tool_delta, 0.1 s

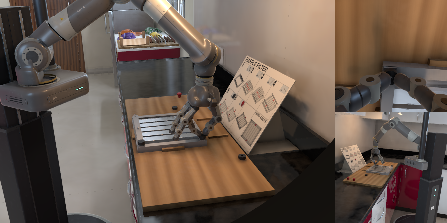R 110 510 1129, -3 100 -1, -98 -3 -20, 4, tips 0 -13 173, 30 104 172, 0 14 176, -30 104 172. Base. Camera 586, -1 36 93, 100 3 0

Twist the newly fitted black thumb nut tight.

R498499504500499525496t500498500i500506497m500496498r500506497 B500500500
